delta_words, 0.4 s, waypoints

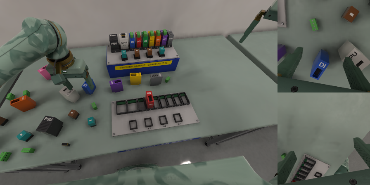R 421 219 351, 0 100 0, 79 0 -61, 110. L -239 364 285, 1 100 -1, -100 1 -3, 78. Base. Head -7 55. Camera 470, 0 82 57, 100 0 0

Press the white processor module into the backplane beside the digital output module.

R right 0 L left 79 down 13 away 7 cw 26 B500500500
